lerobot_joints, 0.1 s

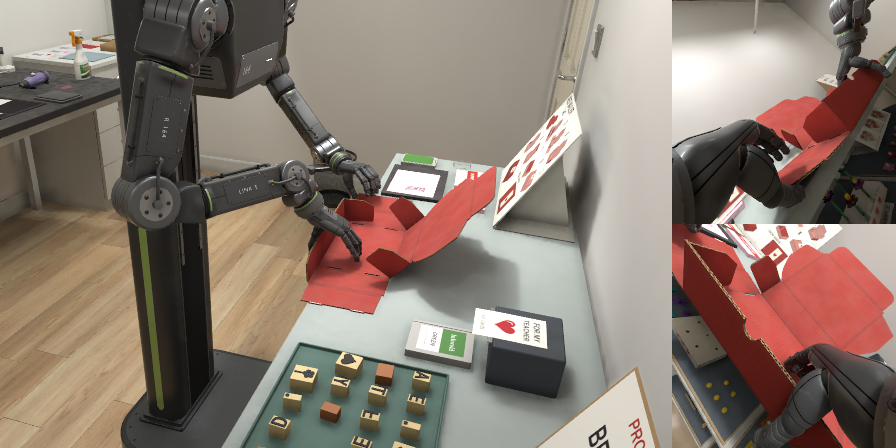R joints -8 26 -51 117 -16 -62 44, 311 -48 814, 1 0 -100, 96 29 2, 81, tips 13 -7 103, 18 89 104, 3 90 105, -11 90 102, -23 87 86. L joints -33 47 -18 96 3 35 22, 311 235 832, 54 -44 -72, -56 45 -70, 41, tips 13 -12 104, 18 -65 105, 4 -65 105, -11 -66 102, -23 -67 92. Torso joints 835. Base. Camera 589 -1135 1430, -22 87 -44, 96 27 5
{"right_j1.pos": -8.1, "right_j2.pos": 26.3, "right_j3.pos": -50.6, "right_j4.pos": 117.2, "right_j5.pos": -15.6, "right_j6.pos": -62.5, "right_j7.pos": 44.4, "right_grip.pos": 100, "right_thumb_x.pos": 13.3, "right_thumb_y.pos": -6.7, "right_thumb_z.pos": 102.9, "right_index_x.pos": 18.0, "right_index_y.pos": 88.9, "right_index_z.pos": 104.3, "right_middle_x.pos": 3.0, "right_middle_y.pos": 89.8, "right_middle_z.pos": 105.1, "right_ring_x.pos": -10.6, "right_ring_y.pos": 89.8, "right_ring_z.pos": 102.5, "right_little_x.pos": -23.3, "right_little_y.pos": 87.2, "right_little_z.pos": 86.1, "left_j1.pos": -33.4, "left_j2.pos": 47.1, "left_j3.pos": -18.3, "left_j4.pos": 96.2, "left_j5.pos": 3.0, "left_j6.pos": 34.7, "left_j7.pos": 22.1, "left_grip.pos": 51, "left_thumb_x.pos": 12.7, "left_thumb_y.pos": -12.0, "left_thumb_z.pos": 104.5, "left_index_x.pos": 18.0, "left_index_y.pos": -65.4, "left_index_z.pos": 105.3, "left_middle_x.pos": 3.5, "left_middle_y.pos": -65.3, "left_middle_z.pos": 105.5, "left_ring_x.pos": -10.6, "left_ring_y.pos": -66.3, "left_ring_z.pos": 101.9, "left_little_x.pos": -23.5, "left_little_y.pos": -67.3, "left_little_z.pos": 92.2, "t1.pos": 834.6, "forward.pos": 0.0, "left.pos": 0.0, "turn_left.pos": 0.0}

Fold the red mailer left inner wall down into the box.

{"right_j1.pos": -7.8, "right_j2.pos": 26.2, "right_j3.pos": -50.6, "right_j4.pos": 116.3, "right_j5.pos": -14.8, "right_j6.pos": -62.5, "right_j7.pos": 44.3, "right_grip.pos": 99, "right_thumb_x.pos": 13.1, "right_thumb_y.pos": -6.1, "right_thumb_z.pos": 103.7, "right_index_x.pos": 17.9, "right_index_y.pos": 88.7, "right_index_z.pos": 103.9, "right_middle_x.pos": 3.5, "right_middle_y.pos": 84.5, "right_middle_z.pos": 106.3, "right_ring_x.pos": -10.6, "right_ring_y.pos": 89.9, "right_ring_z.pos": 102.5, "right_little_x.pos": -23.5, "right_little_y.pos": 88.2, "right_little_z.pos": 85.2, "left_j1.pos": -36.3, "left_j2.pos": 57.2, "left_j3.pos": -16.8, "left_j4.pos": 112.1, "left_j5.pos": 4.2, "left_j6.pos": 21.8, "left_j7.pos": 26.0, "left_grip.pos": 49, "left_thumb_x.pos": 13.4, "left_thumb_y.pos": -12.7, "left_thumb_z.pos": 104.5, "left_index_x.pos": 18.0, "left_index_y.pos": -65.3, "left_index_z.pos": 105.3, "left_middle_x.pos": 3.6, "left_middle_y.pos": -65.3, "left_middle_z.pos": 105.5, "left_ring_x.pos": -10.6, "left_ring_y.pos": -66.5, "left_ring_z.pos": 102.0, "left_little_x.pos": -23.5, "left_little_y.pos": -67.3, "left_little_z.pos": 92.2, "t1.pos": 834.1, "forward.pos": -0.1, "left.pos": 0.0, "turn_left.pos": 0.0}
